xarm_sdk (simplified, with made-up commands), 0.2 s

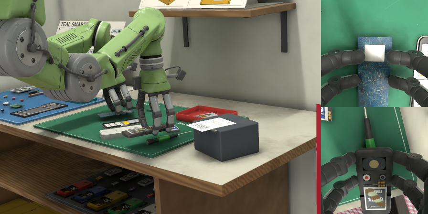R 452 -113 874, 0 0 -100, -35 -94 0, 44, tips 18 -30 146, 18 30 146, -18 30 146, -18 -30 146. L 582 168 845, 19 -9 -98, -42 -91 0, 23, tips 18 21 128, 18 -19 128, -18 -26 130, -18 26 130. Base. Camera -464 -1050 1245, 69 69 -24, 69 -72 -7
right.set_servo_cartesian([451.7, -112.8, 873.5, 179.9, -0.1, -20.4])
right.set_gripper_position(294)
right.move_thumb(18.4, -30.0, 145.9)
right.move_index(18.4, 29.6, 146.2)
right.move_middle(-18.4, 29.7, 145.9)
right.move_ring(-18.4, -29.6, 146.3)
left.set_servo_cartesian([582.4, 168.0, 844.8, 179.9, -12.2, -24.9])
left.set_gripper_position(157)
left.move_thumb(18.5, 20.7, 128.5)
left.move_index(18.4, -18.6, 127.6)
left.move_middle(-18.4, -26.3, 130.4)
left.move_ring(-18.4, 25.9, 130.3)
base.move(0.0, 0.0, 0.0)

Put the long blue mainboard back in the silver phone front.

right.set_servo_cartesian([451.6, -113.0, 873.6, 180.0, 0.0, -20.4])
right.set_gripper_position(192)
right.move_thumb(18.4, -16.5, 142.4)
right.move_index(18.4, 11.4, 141.8)
right.move_middle(-18.4, 9.6, 139.9)
right.move_ring(-18.4, -8.7, 140.3)
left.set_servo_cartesian([569.3, 140.9, 850.0, 181.2, -13.0, -25.2])
left.set_gripper_position(153)
left.move_thumb(18.5, 20.4, 128.3)
left.move_index(18.4, -18.1, 127.4)
left.move_middle(-18.4, -17.3, 127.3)
left.move_ring(-18.4, 16.9, 127.2)
base.move(-0.1, 0.1, 0.0)
